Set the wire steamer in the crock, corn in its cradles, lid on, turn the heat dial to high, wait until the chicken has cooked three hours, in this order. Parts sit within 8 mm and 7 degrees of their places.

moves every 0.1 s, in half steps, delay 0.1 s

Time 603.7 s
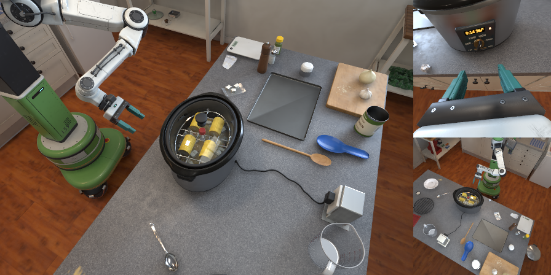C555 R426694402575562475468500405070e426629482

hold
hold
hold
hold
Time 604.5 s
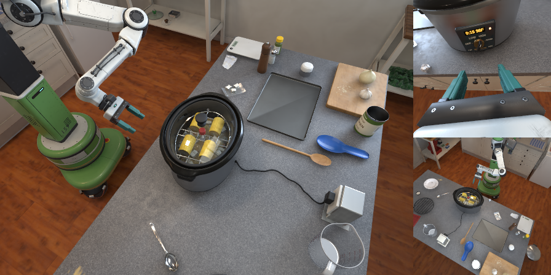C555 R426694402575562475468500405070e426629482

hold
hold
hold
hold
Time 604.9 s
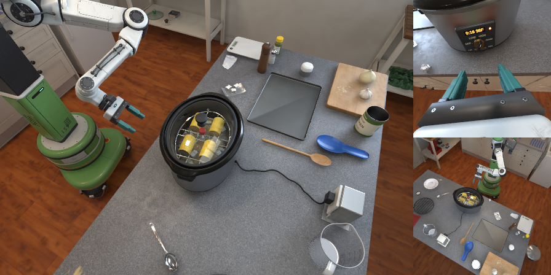C555 R426694402575562475468500405070e426629482

hold
hold
hold
hold
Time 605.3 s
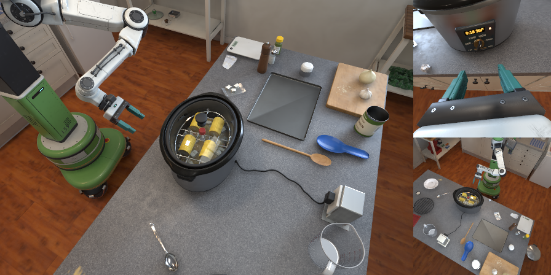C555 R426694402575562475468500405070e426629482

hold
hold
hold
hold
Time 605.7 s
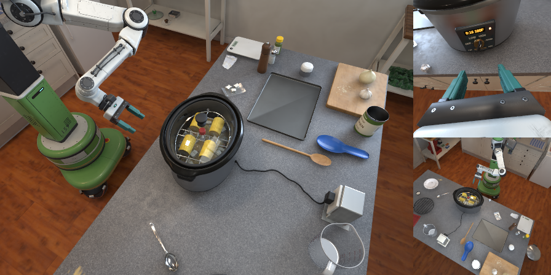C555 R426694402575562475468500405070e426629482

hold
hold
hold
hold
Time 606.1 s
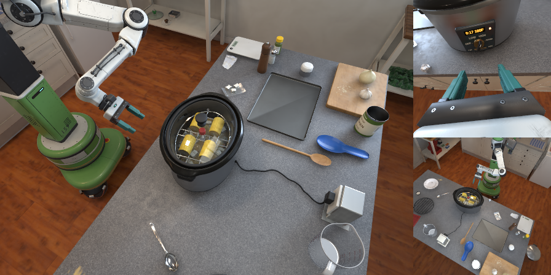C555 R426694402575562475468500405070e426629482

hold
hold
hold
hold
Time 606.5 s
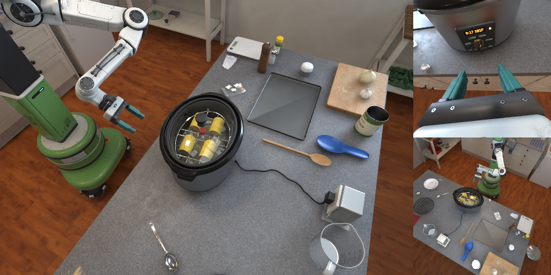C555 R426694402575562475468500405070e426629482

hold
hold
hold
hold
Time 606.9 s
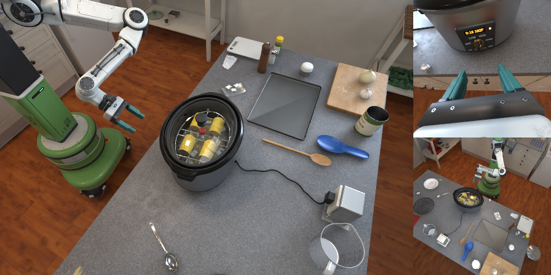C555 R426694402575562475468500405070e426629482

hold
hold
hold
hold
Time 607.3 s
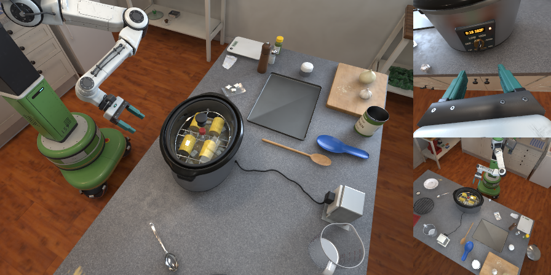C555 R426694402575562475468500405070e426629482

hold
hold
hold
hold
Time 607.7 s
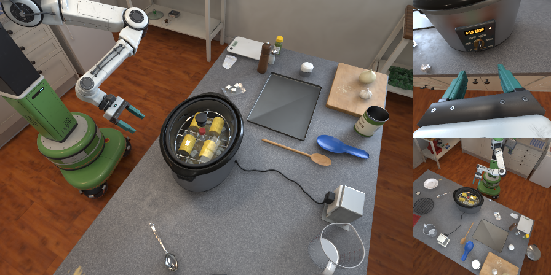C555 R426694402575562475468500405070e426629482

hold
hold
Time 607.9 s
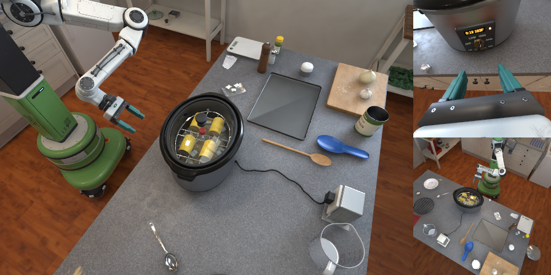C555 R426694402575562475468500405070e426629482

hold
hold
hold
hold
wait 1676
done
